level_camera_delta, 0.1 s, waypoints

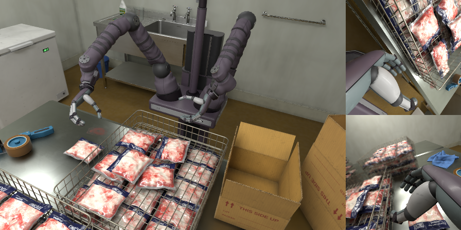R -327 648 842, 53 60 -61, -74 -3 -67, 61, tips 16 2 140, 21 79 141, 4 78 141, -12 79 136, -28 82 121. L 79 669 989, -96 23 14, -13 -87 48, 76, tips 16 3 140, 21 -87 140, 4 -89 140, -12 -87 136, -28 -91 121. Camera 846, 3 58 81, 100 -5 0

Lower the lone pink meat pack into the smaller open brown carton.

R477538479512513506485t499507500i500492500m500493500r500494500l500492500 L420556531531497504486t499493500i500508500m500508500r500507500l500507500
